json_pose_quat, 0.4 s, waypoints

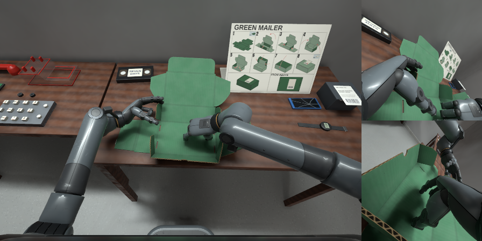R 481 -64 20, 22 1 -98, 12 99 4, 45, tips 15 4 123, 27 88 125, 6 44 73, -13 40 65. L 560 90 92, -9 -98 -16, -99 8 9, 96, tips 17 13 122, 29 -106 123, 6 -107 124, -13 -40 67. Base. Head 0 54. Camera 120 0 638, 58 0 -81, 0 -100 0
{"right": {"position": [0.481, -0.064, 0.020], "rotation": [0.110, 0.061, 0.992, 0.013], "gripper": 0.045, "thumb": [0.015, 0.004, 0.123], "index": [0.027, 0.088, 0.125], "middle": [0.006, 0.044, 0.073], "ring": [-0.013, 0.040, 0.065]}, "left": {"position": [0.560, 0.090, 0.092], "rotation": [0.499, 0.538, -0.539, 0.414], "gripper": 0.096, "thumb": [0.017, 0.013, 0.122], "index": [0.029, -0.106, 0.123], "middle": [0.006, -0.107, 0.124], "ring": [-0.013, -0.040, 0.067]}, "base": [0.000, 0.000, 0.000], "head": [0.001, 0.949]}

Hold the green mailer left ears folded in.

{"right": {"position": [0.480, -0.067, 0.008], "rotation": [0.106, 0.061, 0.992, 0.012], "gripper": 0.047, "thumb": [0.017, 0.004, 0.123], "index": [0.027, 0.089, 0.125]}, "left": {"position": [0.521, 0.094, 0.099]}, "head": [-0.001, 0.950]}
